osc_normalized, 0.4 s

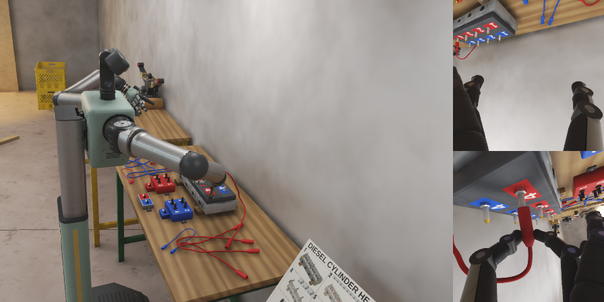R 516 -113 180, 27 81 -52, -93 37 10, 11, tips 0 -16 144, 23 86 142, 0 13 146, -23 87 141. L 361 523 374, 73 -43 -54, 51 86 0, 126, tips 0 76 145, 23 -100 131, 0 -74 147, -23 -103 129. Base. Camera -190 -1624 1026, 42 82 -38, 90 -42 9

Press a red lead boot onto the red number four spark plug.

[0.002, -0.003, -0.018, 0.000, 0.000, 0.000, 0.99, 0.000, 0.000, 0.000, 0.000, -0.052, 0.025, 0.000, 0.000, 0.000, 0.000, 0.000, 0.000, 0.000, 0.000, 0.000, 0.000, 0.000, 0.000, -1.00, 0.000, 0.000, 0.000, 0.000, 0.000, 0.000, 0.000, 0.000, 0.000, 0.000, 0.000, 0.000, 0.000, 0.000, 0.000]
